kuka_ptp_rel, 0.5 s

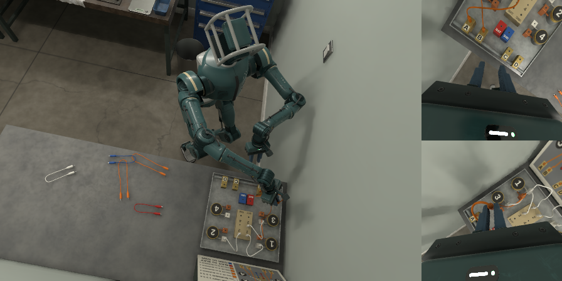R joints 104 19 -106 52 104 -55 5, 717 -126 1035, 52 25 -82, 44 -90 0, 11. L joints 90 4 -78 86 69 -91 61, 495 -83 1006, 37 -12 -92, -32 -95 0, 31. Torso joints 359. Base. Camera 677 -632 2203, -29 31 -91, 52 85 12

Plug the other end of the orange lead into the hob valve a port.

R: PTP_REL {A1 -6.46, A2 -7.35, A3 0.10, A4 -9.69, A5 -2.37, A6 3.23, A7 1.54}
R: GRIP(0.0)
L: PTP_REL {A1 1.07, A2 -2.74, A3 1.33, A4 5.68, A5 0.94, A6 -4.32, A7 7.57}
L: GRIP(29.9)
